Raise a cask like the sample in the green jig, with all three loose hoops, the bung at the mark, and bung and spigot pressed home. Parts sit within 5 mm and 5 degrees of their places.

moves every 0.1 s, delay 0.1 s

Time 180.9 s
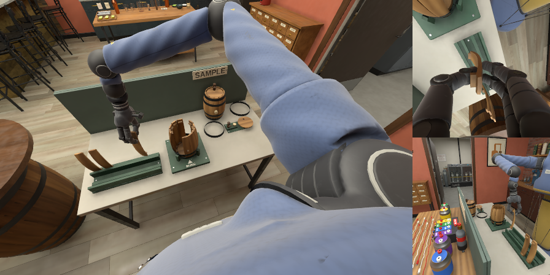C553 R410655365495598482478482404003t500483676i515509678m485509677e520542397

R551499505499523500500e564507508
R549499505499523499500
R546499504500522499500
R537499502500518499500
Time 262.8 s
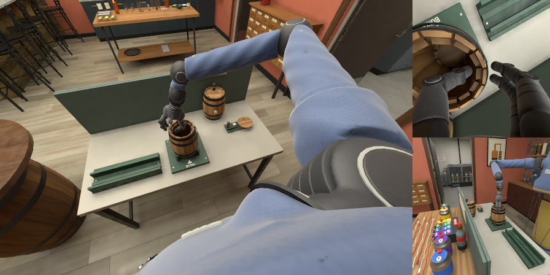C553 R445666396471596506406471518039t500468676i515530678m485530678e573553397

R500470488500482499500
R501481484500472499500e502487499
R501495483500468500500e498493499
R500512486499474500500
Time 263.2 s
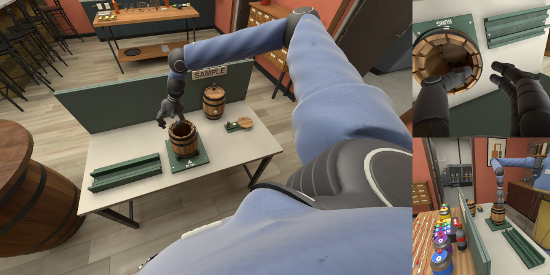C553 R446658390472596496405472484040t500468676i515531678m485530678e574547397

R500526490499483500500
R498528494500492501500
R498527496
R497521497
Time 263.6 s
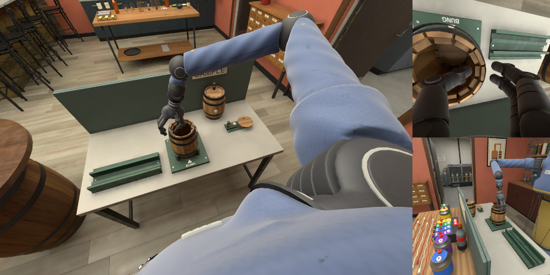C553 R446669388473596491409471469040t500468676i515531678m485530678e572552397

R496515496t500503500i500496500m500495500e494507502
R497508497t500504500i500495500m500494500e496502501
Rt500504500e500502500
Rt500504500i500495500m500494499
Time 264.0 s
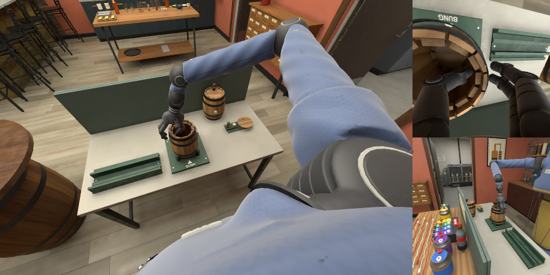C553 R445675387473596491409471470032t500472676i515527678m485525678e570556397

R500497499500500500500t500504500i500495500m500494499
Rt500504500m500495500
Rt500504500i500495500m500496500
R499499499t500504500i500495500m500496500
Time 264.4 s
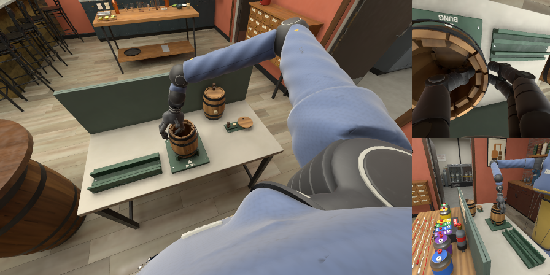C553 R445675387473596491409471470022t500476676i515522678m485520678e570555397

Rt500504500m500495500
Rt500504500i500495500m500499500
Rt500504500i500495500m500501500
Rt500504501i500499500
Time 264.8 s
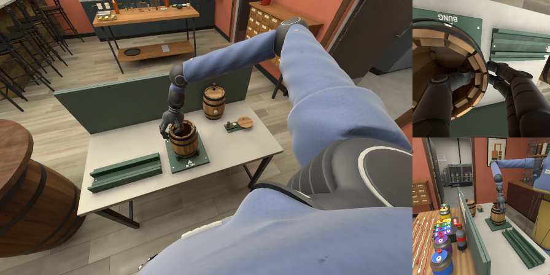C553 R444675387473596491409471470015t500481676i515518678m485518678e570555397

Rt500504501i500501500
Rt500504500
Rt500506500
Rt500506500
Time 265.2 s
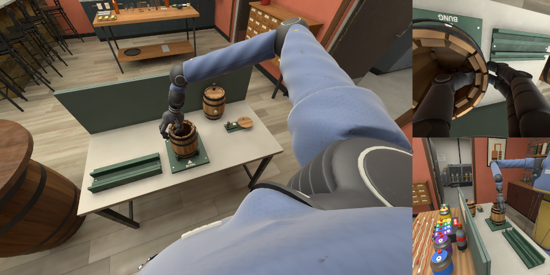C553 R445675387473596491409471470011t500486677i515519679m485519678e570555397

Rt500505500
Rt500502498i500496498m500497499
Rt500505497i500492498m500493498
Rt500509495i500489496m500490497
Rt500510495m500490497
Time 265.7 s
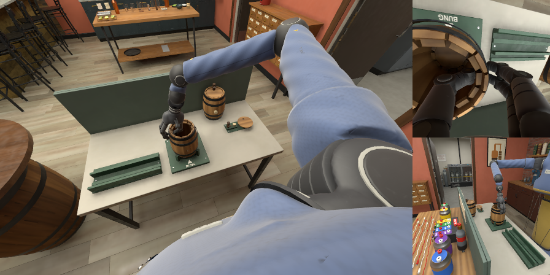C553 R444675387473596491409471470007t500488676i515518678m485518678e570555397

Rt500511495i500490497
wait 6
R499499498
hold
hold
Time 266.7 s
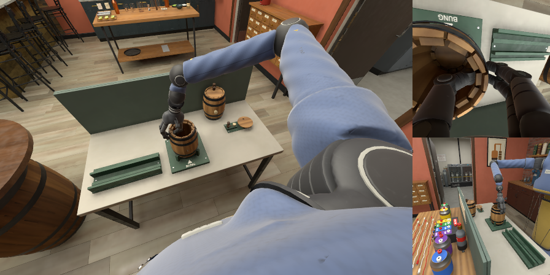C553 R444675387473596491409471470006t500488676i515517678m485518678e569555397

hold
R499502499
R499505498
R499507498
R500508498
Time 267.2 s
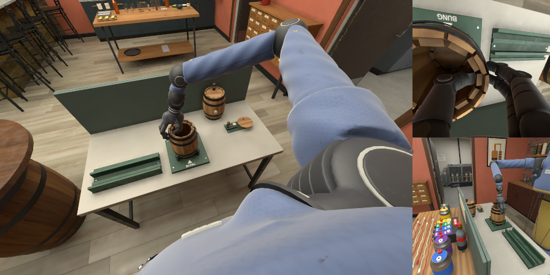C553 R444676387472596491409471470006t500490675i515518678m485519678e569556398

Rt500508497i500489496m500489496
hold
R501503498
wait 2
R500502498
R500500498t500506498i500491497m500491497
Rt500502499i500497499m500497499
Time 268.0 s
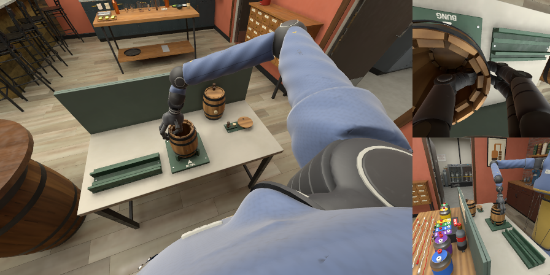C553 R444677388472596491409471470006t500490675i515518678m485519678e569557398

Rt500499500i500501500m500501500
Rt500498500i500502500m500502500
Rt500497500i500503500m500503500
Rt500496500i500504500m500504500
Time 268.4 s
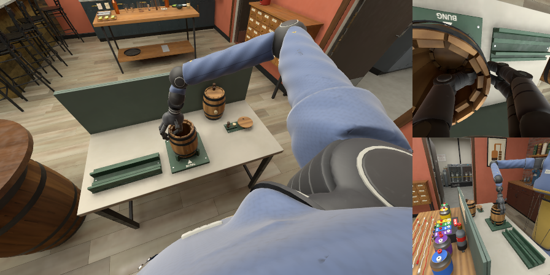C553 R444677387473596491409471470010t500488676i515520679m485521678e569557398

hold
Rt500494500i500500499m500501500
R500498498t500492501i500500499m500501500
R501495499t500485501i500508500m500508500
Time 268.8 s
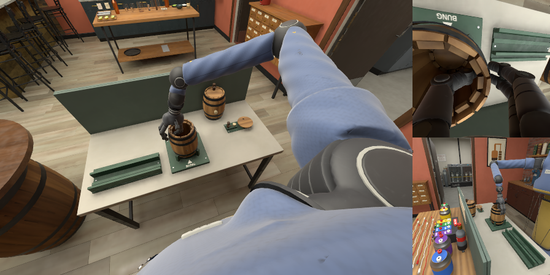C553 R444677387473596491409471470018t500483676i515523678m485524678e569557397

R502492499t500487501m500506500
R503489500i500507500
R503486500t500496500
R503476500
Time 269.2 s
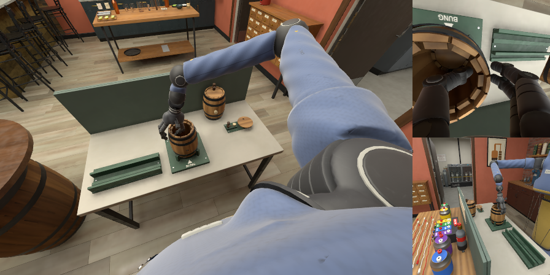C553 R445674387472596491409471470038t500469677i515530678m485530678e571555397

R503468500501499500500e508483498
R503466502504492499500e504476499
R503469506508484499500
R504481509513475498500
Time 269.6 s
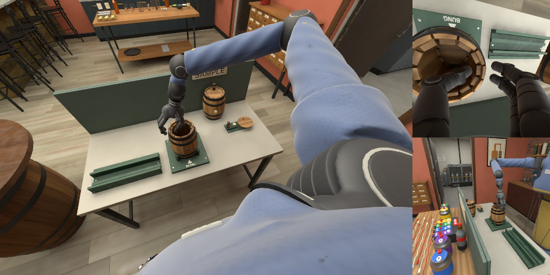C553 R446662389473596493412472462039t500468677i515530678m485530678e573546396

R506493512516470497500
R507499513516468495500e491487501
R507500513516468494500e489486501
R507499512515467494500e489485500
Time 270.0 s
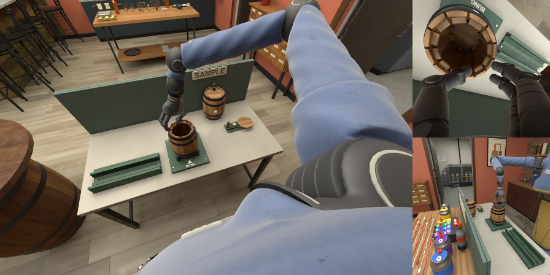C553 R449659395479598503437489423040t500468677i515530678m485530678e569540397

R508499512515467493500e490487500
R507498513515467492500e490488500
R507498513514467491500e487488500
R507499513513467489500e486488500
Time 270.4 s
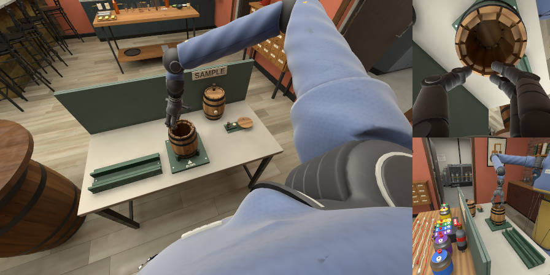C553 R453659401485598516481513403040t500468677i515530678m485530678e565534397

R506498512513469489500e487489500
R505499510511474490500e490492500
R505499507507481492500e493495500
R502499503504490496500e497498500
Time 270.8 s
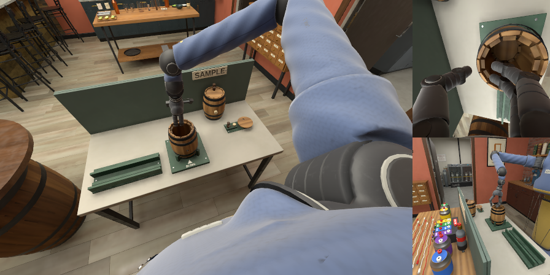C553 R456659407490596526525528407040t500468677i515530678m485530678e560529396

hold
hold
hold
hold
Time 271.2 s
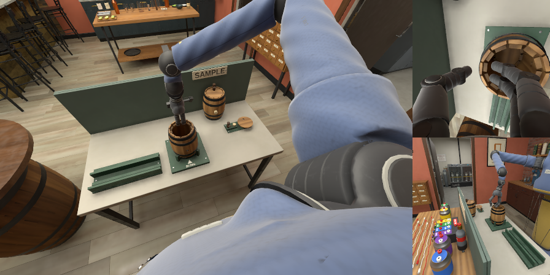C553 R456659408491596528530529409040t500468677i515530678m485530678e559529396

R498498497499507502500
R497498496497515505500
R496498494495523508500
R495498493493528510500e511510500
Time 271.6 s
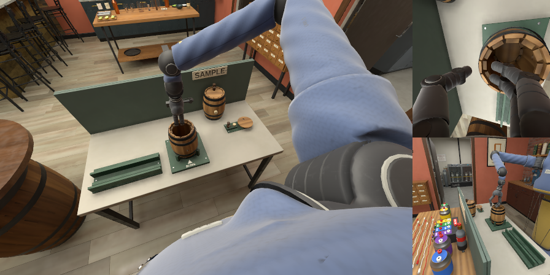C553 R455659407490596526510527404040t500468677i515530678m485530678e561531397

R494498492493531511500
R494499492492532511500
R493498492492532511500
R494498493491532510500e511512500
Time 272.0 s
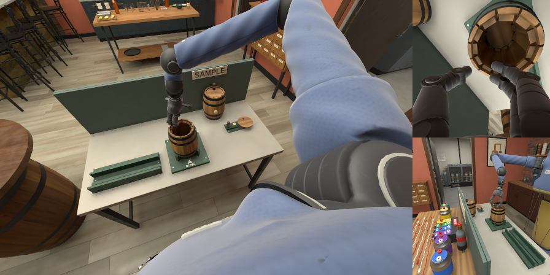C553 R453658404485597521462514408040t500468677i515530678m485530678e565535397

R494498492491532509500e509510500
R494498492490532509500e510513500
R493499492490533509500e511514500
R494499493490532508500
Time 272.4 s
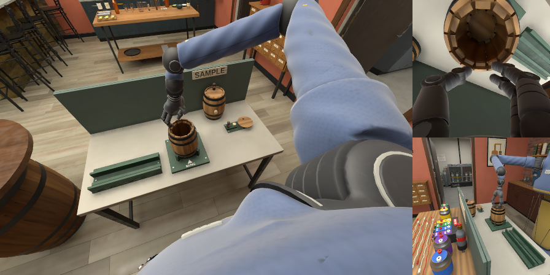C553 R450659401480597515423495436040t500468677i515530678m485530678e568539397

R493498493489532508500
R493498493489532508500
R494499492488532507500e510514499
R494499492488532506500e509512500
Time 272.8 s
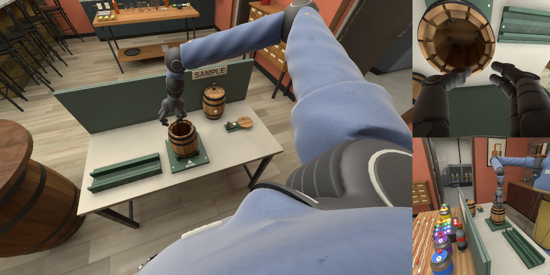C553 R447658398475596510405478480040t500468677i515530678m485530678e571544397

R494505492489530506500e507515499
R495512493490525505500e507517499
R498523495493516503500
R498524499
